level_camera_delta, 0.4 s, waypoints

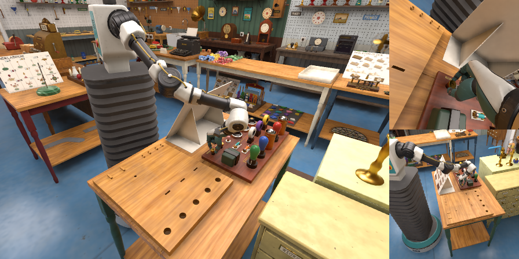R 99 567 764, 0 100 0, -66 0 75, 9, tips 16 31 125, 15 65 126, 7 45 70, -10 42 62, -21 41 56. Base. Camera 597, 1 51 86, 100 -1 0

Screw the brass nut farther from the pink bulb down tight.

R500500500500500500505t492498499i508503500m500500500r500500500l500500500 B500500500
